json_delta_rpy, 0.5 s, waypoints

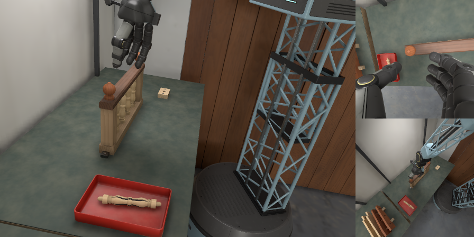R 694 174 318, 24 6 -97, -51 -84 -17, 60, tips 0 -42 176, 30 40 178, 0 41 178, -30 41 178. Camera 772 954 571, -28 -83 -49, -96 25 13

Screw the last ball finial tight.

{"arm": {"position": {"x": -17.0, "y": -4.9, "z": 9.6}, "rotation": {"roll": -1.0, "pitch": -5.3, "yaw": 7.5}, "grip": 0.43, "thumb": {"thumb_x": 0.0, "thumb_y": -2.8, "thumb_z": 0.0}, "index": {"index_x": 0.0, "index_y": 2.9, "index_z": 0.0}, "middle": {"middle_x": 0.0, "middle_y": 2.7, "middle_z": 0.0}, "ring": {"ring_x": 0.0, "ring_y": 2.7, "ring_z": 0.0}}}
